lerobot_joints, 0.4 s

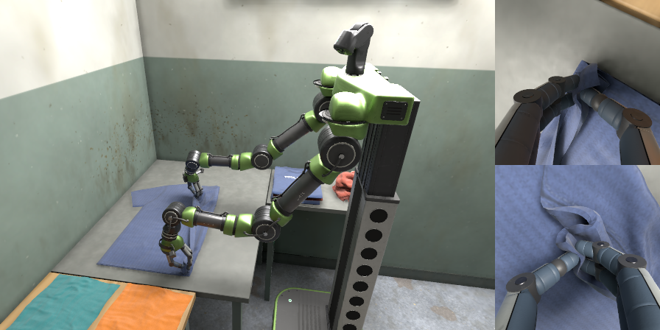R joints -2 40 49 -22 -68 -144, 711 -240 856, -20 0 -98, -83 53 17, 0, tips 0 -6 144, 12 6 145, -12 8 146. L joints 1 27 70 -13 -84 -163, 599 257 849, -42 -1 -91, 84 36 -40, 0, tips 0 10 145, 12 -4 147, -12 -8 147. Torso joints 648. Base. Camera 235 1102 1760, 13 -88 -46, -99 -15 2
{"right_j1.pos": -1.8, "right_j2.pos": 40.5, "right_j3.pos": 49.0, "right_j4.pos": -22.4, "right_j5.pos": -67.7, "right_j6.pos": -144.1, "right_grip.pos": 0, "right_thumb_x.pos": 0.0, "right_thumb_y.pos": -6.3, "right_thumb_z.pos": 143.8, "right_index_x.pos": 11.5, "right_index_y.pos": 5.9, "right_index_z.pos": 145.4, "right_middle_x.pos": -11.5, "right_middle_y.pos": 8.0, "right_middle_z.pos": 145.8, "left_j1.pos": 1.2, "left_j2.pos": 27.4, "left_j3.pos": 70.0, "left_j4.pos": -12.9, "left_j5.pos": -84.0, "left_j6.pos": -163.0, "left_grip.pos": 0, "left_thumb_x.pos": 0.0, "left_thumb_y.pos": 10.2, "left_thumb_z.pos": 144.9, "left_index_x.pos": 11.5, "left_index_y.pos": -4.4, "left_index_z.pos": 147.2, "left_middle_x.pos": -11.5, "left_middle_y.pos": -7.5, "left_middle_z.pos": 146.8, "t1.pos": 648.2, "forward.pos": 0.0, "left.pos": 0.0, "turn_left.pos": 0.0}

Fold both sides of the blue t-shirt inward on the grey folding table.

{"right_j1.pos": -1.7, "right_j2.pos": 35.4, "right_j3.pos": 63.9, "right_j4.pos": -21.3, "right_j5.pos": -75.3, "right_j6.pos": -147.4, "right_grip.pos": 0, "right_thumb_x.pos": 0.0, "right_thumb_y.pos": 20.5, "right_thumb_z.pos": 126.1, "right_index_x.pos": 11.5, "right_index_y.pos": -15.9, "right_index_z.pos": 133.4, "right_middle_x.pos": -11.5, "right_middle_y.pos": -15.3, "right_middle_z.pos": 133.5, "left_j1.pos": 1.2, "left_j2.pos": 27.4, "left_j3.pos": 70.1, "left_j4.pos": -12.9, "left_j5.pos": -84.0, "left_j6.pos": -163.1, "left_grip.pos": 0, "left_thumb_x.pos": 0.0, "left_thumb_y.pos": -20.7, "left_thumb_z.pos": 125.6, "left_index_x.pos": 11.5, "left_index_y.pos": 21.4, "left_index_z.pos": 132.2, "left_middle_x.pos": -11.5, "left_middle_y.pos": 17.1, "left_middle_z.pos": 133.0, "t1.pos": 648.2, "forward.pos": 0.0, "left.pos": 0.0, "turn_left.pos": 0.0}
